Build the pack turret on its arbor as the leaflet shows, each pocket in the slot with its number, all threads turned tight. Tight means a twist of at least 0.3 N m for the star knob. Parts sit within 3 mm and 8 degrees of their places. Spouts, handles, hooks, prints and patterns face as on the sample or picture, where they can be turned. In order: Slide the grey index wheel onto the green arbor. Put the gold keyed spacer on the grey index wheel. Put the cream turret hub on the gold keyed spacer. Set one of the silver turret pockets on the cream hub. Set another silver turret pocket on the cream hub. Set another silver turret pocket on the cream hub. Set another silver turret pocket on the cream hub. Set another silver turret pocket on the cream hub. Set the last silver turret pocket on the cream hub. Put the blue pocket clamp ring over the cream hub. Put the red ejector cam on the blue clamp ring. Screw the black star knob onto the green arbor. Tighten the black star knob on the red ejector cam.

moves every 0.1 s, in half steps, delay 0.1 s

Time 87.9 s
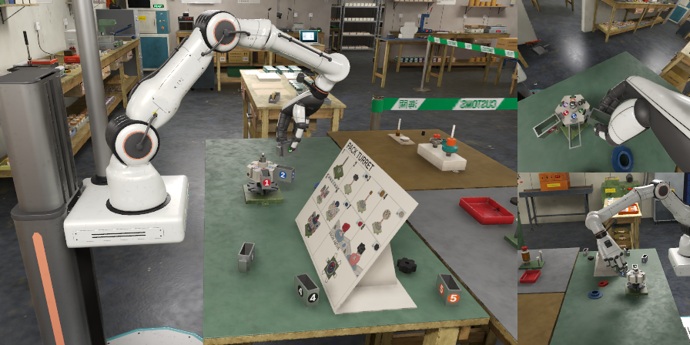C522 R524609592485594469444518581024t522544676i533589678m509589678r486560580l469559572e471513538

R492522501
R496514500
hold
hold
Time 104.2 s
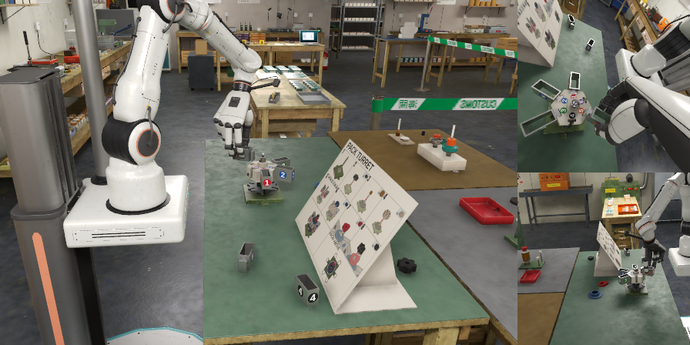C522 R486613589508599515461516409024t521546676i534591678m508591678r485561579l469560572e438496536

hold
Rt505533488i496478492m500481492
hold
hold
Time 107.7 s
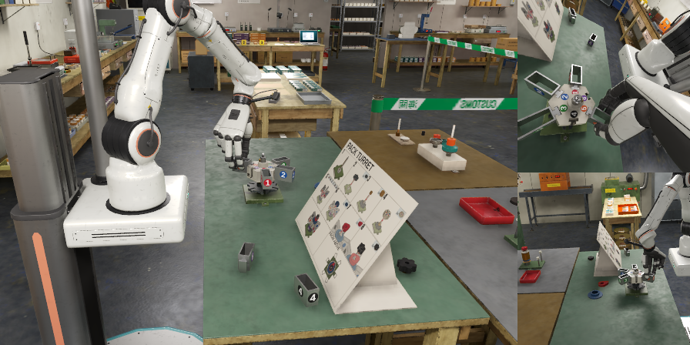C522 R486624588507599514462515409024t521545676i535590678m510591678r485561579l469560572e441498540

R500504500
R500502498
R500502498
hold
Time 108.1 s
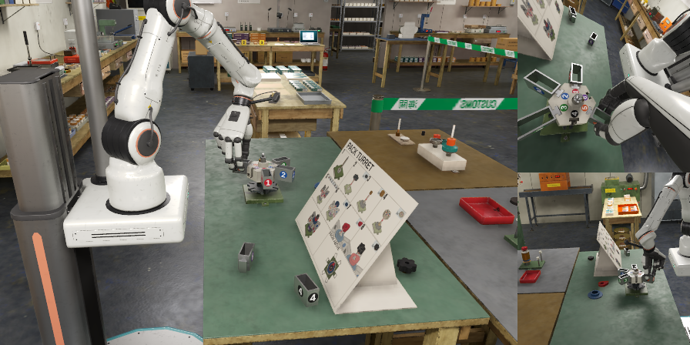C522 R486625588507599514462515409024t521545676i535590678m510591678r485561579l469560572e441498541

R500502498t505534488m498481491
hold
hold
Rt503519495i498488497m499489496
R500500498t500502500i500499500m500499500
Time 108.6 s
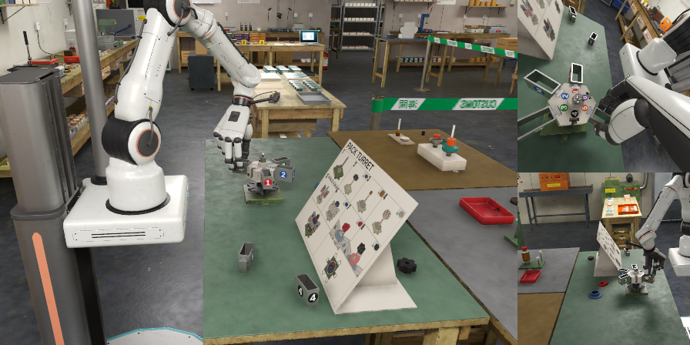C522 R486625588507599514462516409024t521545676i535590678m509591677r485561579l469560572e441498541

Rt500499500i500501500m501501500
R500498498i500502500m501502500
R500490498t500499500i500502500m500502500
R500478496t500498500i500502500m500503500
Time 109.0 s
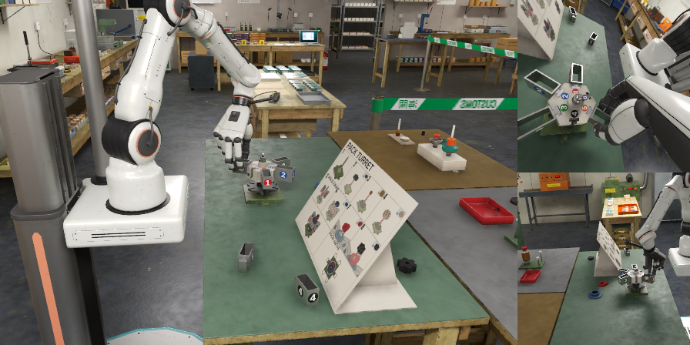C522 R486625588507599514462516409028t521542677i535592678m510592678r485561579l469560572e441498541

R499458492500502500500t500491500i500507500m499508500r500499502l500499502
R499444482498506500500t500490500i499509500m500508500r500500505l501497507
R504454448498514500500i499507500r501495507l501498505
R506474414498524502500m500502500r500497509l501498507
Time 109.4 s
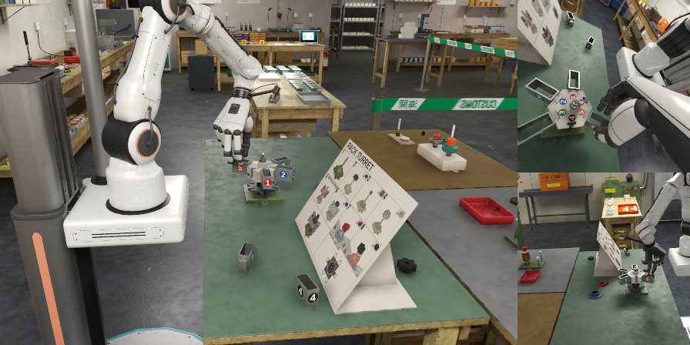C522 R486617587507599513460515410042t521535677i535598678m509600678r485560582l468558575e439496537

R508492390496532502500r500500505l500500504
R506504386496536504500r500501505l500500504
R506510386496540504500r500500503l501500502
R508512386494544504500r500499504l501500502
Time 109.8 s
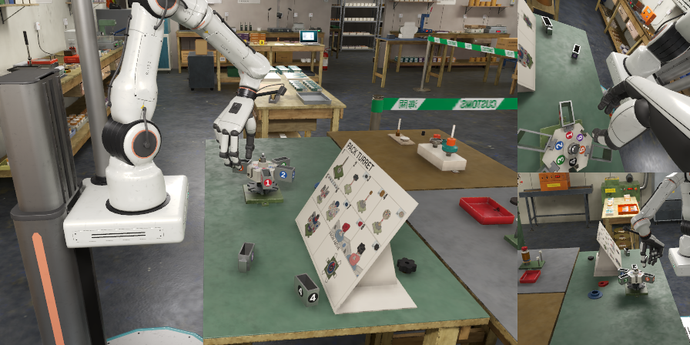C522 R488614565508599511441514420048t521532677i534601678m509602678r486559590l469557582e436492525

R508514390494544504500r500499502l501499501
R508516390494546506500l501499501
R508516392494546506500l501499501
R508514392494546504500
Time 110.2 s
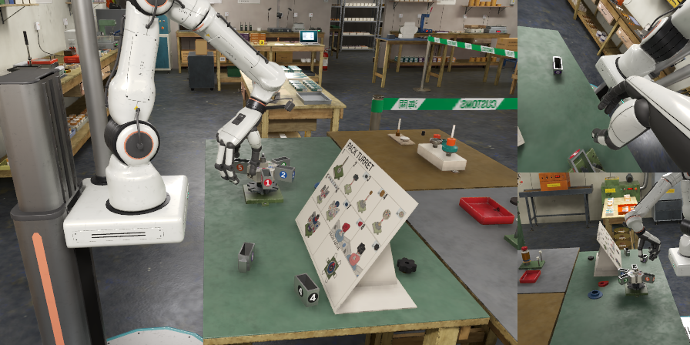C522 R489617541508600506417510445048t521532677i534601678m509602678r486557593l470556584e435491518

R508514392496546504500
R508516392496546506500
R508516390496544506500
R510516388496542506500
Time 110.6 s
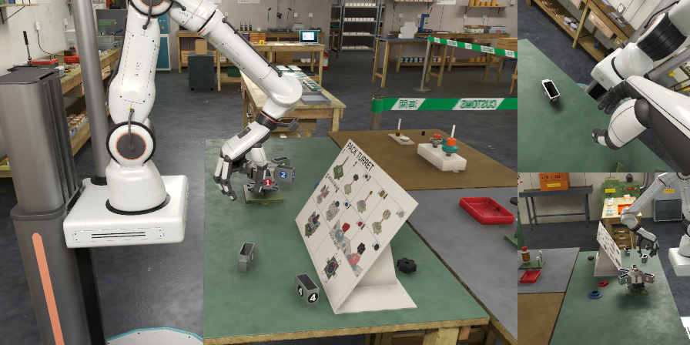C522 R491620520506600502404506473048t521532677i534601678m509602678r486557594l470555584e439491512

R510518386496540504500
R510522388498538504500
R507528394498532504500
R506530410498524502500
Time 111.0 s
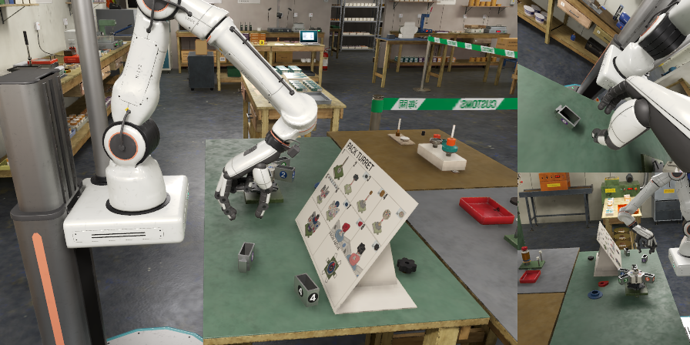C522 R493624493501600501400501508048t521532677i534601678m509602678r486557594l470555584e447494505

R504532440496514500500
R500528470496506500500
R501520490
R500512498
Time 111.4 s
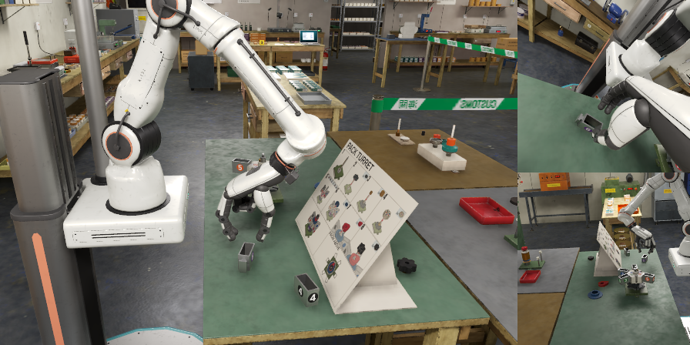C522 R494631479500600500402500520048t521532677i534601678m509602678r486557594l470555584e454497498

hold
hold
hold
R498500500
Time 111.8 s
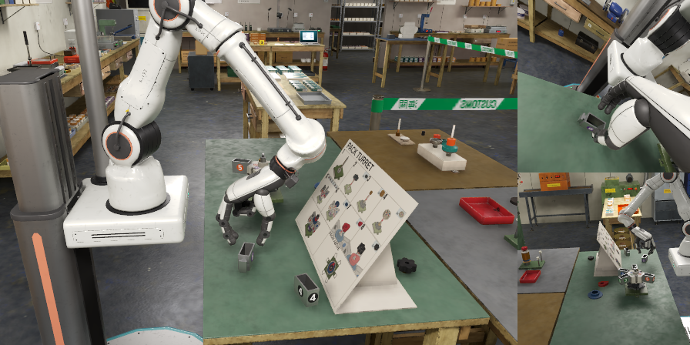C522 R494632479500600499402500520048t521532677i534601678m509602678r486557594l470555584e455497498

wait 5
R498500502
hold
hold
hold
R500508502t500505500i500494500m500495500
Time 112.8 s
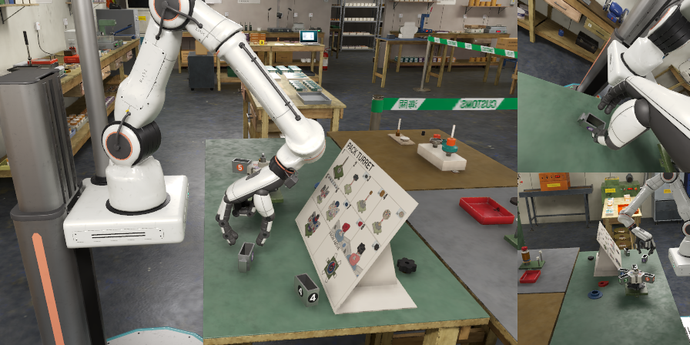C522 R494633479500600499402500520048t521532677i534601678m509602678r486557594l470555584e455497498

R500518504502502500500
R500528502t500505500m500495500
R500532500500500500500i500498499m500498499
R500530500t501510498i499494498m499495498r500500497l500500498
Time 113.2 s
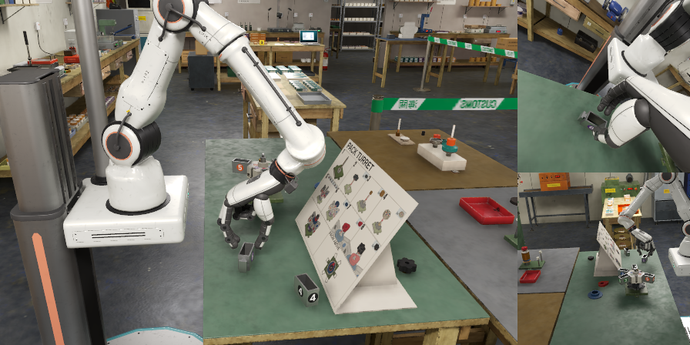C522 R494637480500600500402500521038t521536677i534596678m509597678r486557594l470555584e458499497

R500522500t500501500i500499500m500499500r500500501l500500501
R498514500t500506499i500497500m500497500r500500498l500500499
R498506500t499496501i500503501m500501501r500500502l500500502
hold
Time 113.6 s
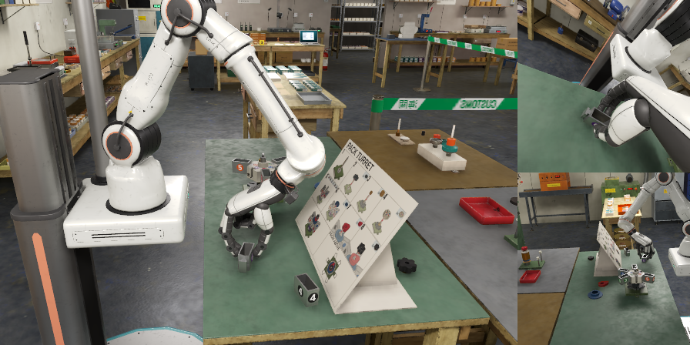C522 R494642480499600500402499521031t522541676i534593678m509594677r486557593l470555584e462501496

Rt500496501r500500501
Rl501500500
hold
Rt500504500i500497500m500498500
R498500500t500506500i500495500m500496500
